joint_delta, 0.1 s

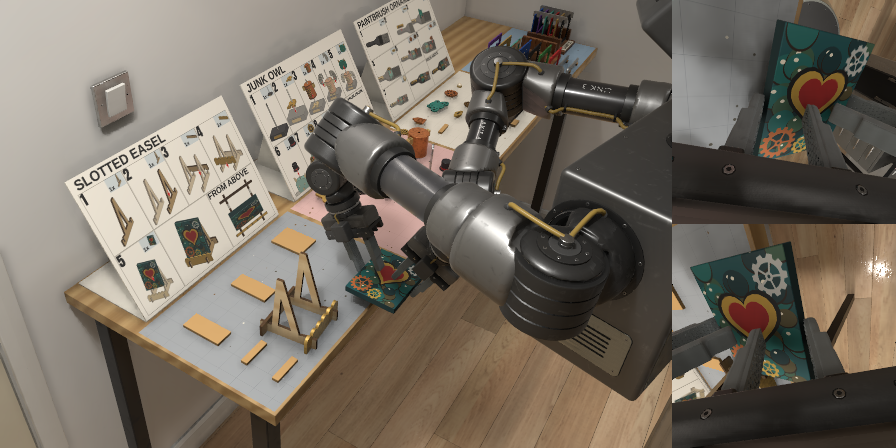R joints 90 -13 -117 110 -74 -37 111, 434 44 912, 47 12 -87, -85 -21 -49, 38. L joints 93 -4 -133 59 -57 51 -100, 519 64 914, -47 -11 -88, -85 -20 48, 38. Torso joints 805. Base. Camera -161 830 1791, 57 -56 -61, -68 -73 3

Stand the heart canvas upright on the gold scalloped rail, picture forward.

R501499498499498492503498 L498500501502499505500498 B498500500
